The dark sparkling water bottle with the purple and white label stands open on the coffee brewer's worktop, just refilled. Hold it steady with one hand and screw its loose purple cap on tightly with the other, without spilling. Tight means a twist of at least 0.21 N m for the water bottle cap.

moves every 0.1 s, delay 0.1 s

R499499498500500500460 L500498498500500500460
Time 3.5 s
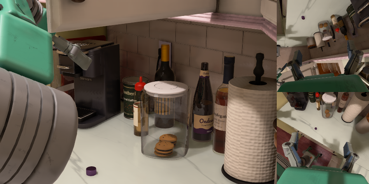C517 R460542449529567569585515449116e468535336 L404548554579561500508490599116e295560581

R498507499500500500460e505504502 L503502493498499500460
R496519500500501499460e510508504 L507507486495497501460
R497533501500502499460e510510503 L513513477492494502500
R499545502500502498460 L518518468489492502500
R505551503499503498460 L521521463488491502460
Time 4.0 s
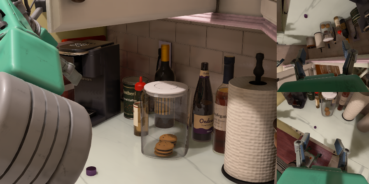C517 R459553450531567568584514448070e471538337 L408553547578563499501500600087e297557581

R513550503499503498460 L521521463487491502482
R523546504500502498465 L521521464487491502500
R532541505500503498500 L521521464487491503500
R539535504499503498500 L521521463487490503500
R544530504499503498500 L520521464487490503500
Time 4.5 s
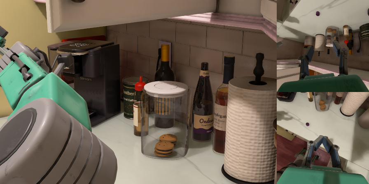C517 R471579453537566565582510443000e476545337 L420565527575566497483523596058e310544578

R548524504499503498500 L520521464487490502500
R551519504499503498500 L520521464487490502500e540479488
R552515504500503498500 L519521464487490503500
R553513504500503497500 L520521465487490503500
R554510504499503497500 L520521465488490503500
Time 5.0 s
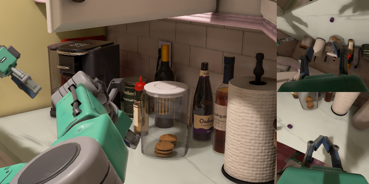C517 R498591455542566562579507439000e482555337 L431578507571570495463543582058e331530571

R554507504499503497500e508508509 L519521465488490503500
R554504504500504497500e508507509 L519521465488489502500
R554503505500504498500e508503513 L519521465488489502500
R552501505499503498500e508501515 L518520467488490503500
R549500504499503497500e508502516 L517518470489491503500
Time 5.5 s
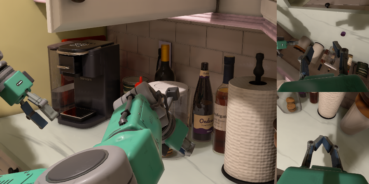C517 R528596457548566558576503435000e486558342 L443591488568573494445556562058e356522557

R541499504 L514515475491492502500
R531498503500502498500 L509511481493494501500
R518496501 L504506489495496501500
R506496501 L500501496
hold
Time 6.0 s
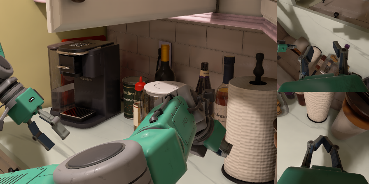C517 R545597458551565556574500432000e488559348 L449598477566575492436561547058e372523548

hold
hold
L499499501
R498497500
R497496500 L498498501
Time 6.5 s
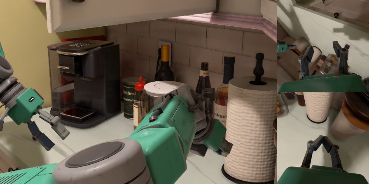C517 R545597458552565556574500432000e489558348 L449598477566575492436561547058e372524548

R497496500
L498498501
hold
hold
hold
B503507508
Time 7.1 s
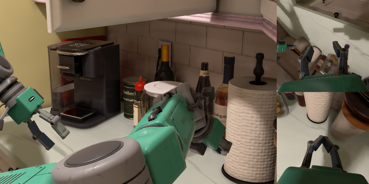C517 R545596458552565556574500432000e488558348 L449597477566575492436561547058e371524548

B509520525
B514534541
B516542549
B516541547
B513531536
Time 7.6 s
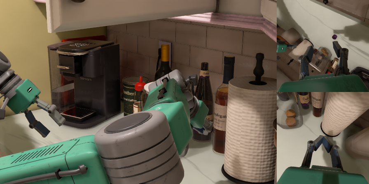C517 R538597497544565562582500442000e495557377 L440598504566575500431561538058e355524563

B507514519
hold
L509499485
hold
hold
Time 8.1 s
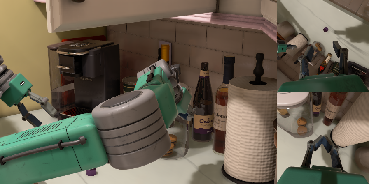C517 R533596511541564564584500446000e497559392 L436597512566575503429561535058e348523568

hold
hold
hold
hold
hold
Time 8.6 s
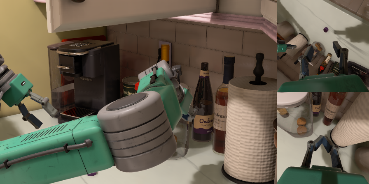C517 R532596512541565564584500446000e497558393 L435597514567575503429561535058e346524569

R504507504501500502500 L500499498 B500500500
R508515511503500503500
R511522520504501505500
R513527524505501506500
R514530526505500506500
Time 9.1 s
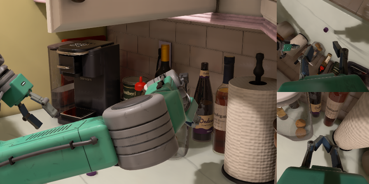C517 R537604518538564567584508446000e498560398 L435597513566575504429561535058e346523569

R515531525505500507500e508521529
R515529526505501507500e507524529
R515528527505501506500
R512522529504500504500
R509516529502500502500
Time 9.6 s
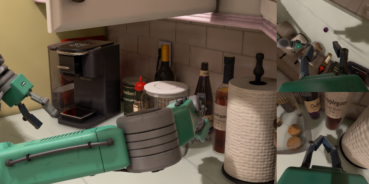C517 R546622533530562572581523446000e502570413 L435597513566575504429561535058e346523569

R504510528
R498506525
R490503517
R482500509
R480498504
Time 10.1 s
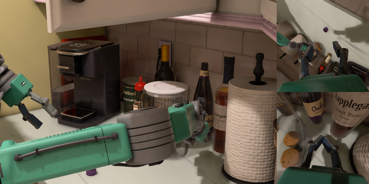C517 R546627545529562573581524447000e501574428 L435597514566575503429561535058e346523569

R481497502e499497501
R484498502
R487498502
R490498501
R492498501
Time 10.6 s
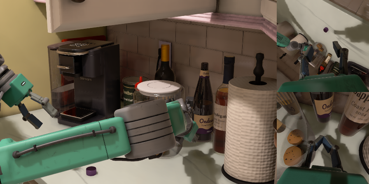C517 R539627547529562573581524447000e500571428 L435597513566575503429561535058e346524569

hold
hold
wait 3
R497499500
hold
hold
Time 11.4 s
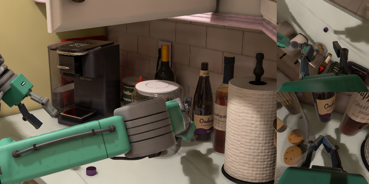C517 R537627547529562573581524447000e500571428 L435597513566575503429561535058e346524569

hold
R503488497 L505502501499500503500
R509476495501500498500 L512507502499499508500
R511462495504500495500 L520511503499499512500
R508453496506499492500e500490489 L525514503499499515500
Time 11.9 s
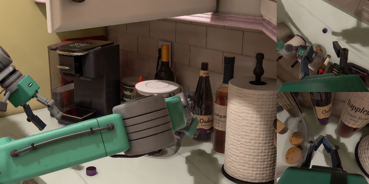C517 R540621546531560574582523447000e500569427 L439600514560580503424556534058e349525569

R503447498507499490500e499488489 L526515503498499516500
R501447499507499489500e498487491 L525515503498499516500
R499446501507499489500e497486494 L524516503499499515500
R499446504507500489540e496487498 L524517503499499515500
R500450511506500489540e495489507 L523519503499499515500
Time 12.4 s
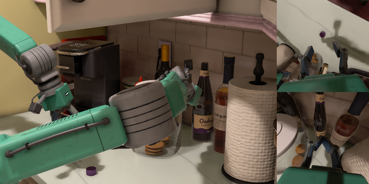C517 R543592545539543581586514451000e499561420 L454609516533594502410531531058e368535564

R501455521506500489540e495493518 L520520503499498515500
R501464530506500490540 L516522502499498514500
R501476535506500491540 L511522501499499513500
R500485532505501492540 L505519501499499510500
R500492524503501494518 L500514501499499507500
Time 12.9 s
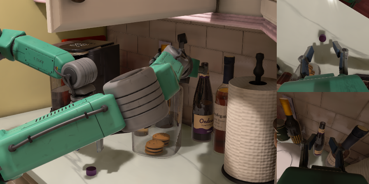C517 R544574560546527585588503452046e496557430 L464621516505600500404505529058e385551555

R499496512502500497500 L498506500500500504500
L498500499
hold
R498499499
hold
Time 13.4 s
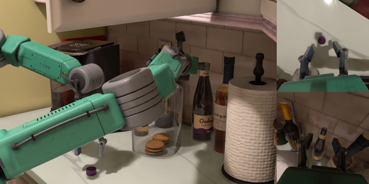C517 R545573564547523585588501452058e495559436 L464624516500600500404500528058e388555553

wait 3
L498498500
hold
hold
R503501509 L499506499
R510503518e491505528 L500515499
R514506526e486507538 L501520500
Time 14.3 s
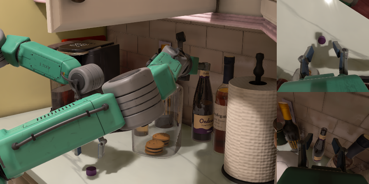C517 R546573566547523585588501452058e494559439 L464625516500600500404500528058e388555553

R515506529499501499500e484516545 L501520500500499499500
R511503524 L499517499
R506503517500500499460 L498512499500500500460
R503501510501500499460 L498507500500500500460
R501501505501500500460 L499504500500500500460
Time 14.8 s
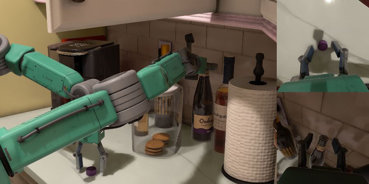C517 R554577579547524585587499452058e487566458 L465636516500600500404500528058e390561553

R499500501
R497500499500501500460 L498499499500500500460
R496498498500501500475 L498499500500500499490
L498499500500500499490
L498499500500500500490
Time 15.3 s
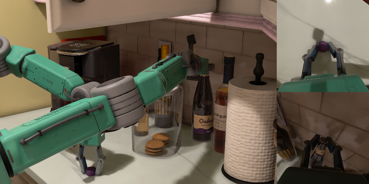C517 R555578581548523585587500451020e486569461 L465637516500600500404500528030e390561553

hold
L499499500
hold
hold
hold
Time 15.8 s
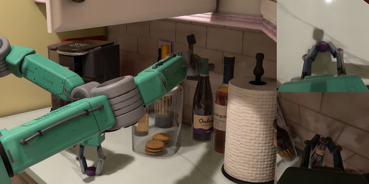C517 R555578581548523585587500451020e486569461 L465637516500600500404500528030e390561553

hold
R496496498 L498490500501498500500
R495494498 L498480500501496500500
R495490496500500499500 L498468500500491500500
R494486495 L498460500500487500500
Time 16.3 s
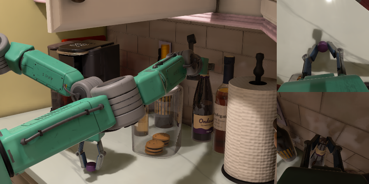C517 R555577581548524585587500451019e486569461 L465632516500600501403500523030e390559552

R493485492 L497461499500487500500
R492488490 L497469499500489500500
R494493492 L498482499500493500500
hold
hold
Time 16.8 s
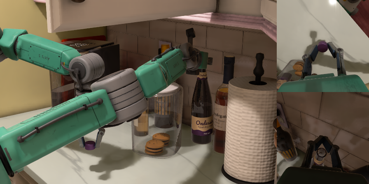C517 R554572578548523585587499451000e487564458 L465617516500600500400500504030e387551550

hold
R496499499500500501540
R497498500500500501540 L498498500
R497499500500500500540
R497499499500500500540
